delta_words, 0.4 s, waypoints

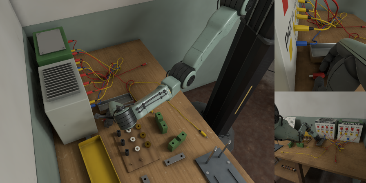R -155 821 556, -42 91 3, 7 0 100, 6, tips 22 38 129, 24 75 131, 8 52 89, -14 48 80. Base. Camera 827, 0 74 67, 100 1 0

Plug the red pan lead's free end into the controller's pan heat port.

R right 6 down 8 near 13 open 1t500500500i500500500m500500500r500500500 B500500500
